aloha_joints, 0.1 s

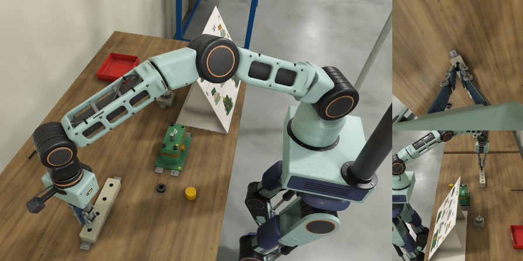R joints -23 61 26 53 -24 70 -33, 581 373 83, 0 1 -100, 98 -21 0, 12. Torso joints 409. Base. Camera 254 703 822, 12 -68 -72, -98 -21 3
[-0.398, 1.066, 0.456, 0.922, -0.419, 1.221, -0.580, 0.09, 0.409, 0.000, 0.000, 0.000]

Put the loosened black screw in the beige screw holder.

[-0.401, 1.076, 0.453, 0.917, -0.421, 1.215, -0.581, 0.00, 0.409, 0.000, 0.000, 0.000]
